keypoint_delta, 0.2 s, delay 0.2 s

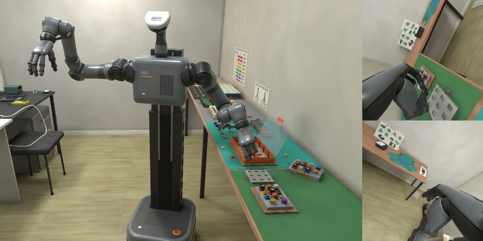R -603 210 1217, 0 100 0, -16 0 -99, 96, tips 17 -13 122, 29 106 123, 6 107 125, -18 107 121. L 318 546 1053, 40 91 -13, 13 8 99, 4, tips 17 -30 108, 25 -57 110, 6 -45 65, -13 -42 58. Base. Camera 644, 1 34 94, 100 -2 0

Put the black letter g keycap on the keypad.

R500500501501500500501500500 L501500501498499496500500505t500496499i500505498m500500500r500500500 B569498466
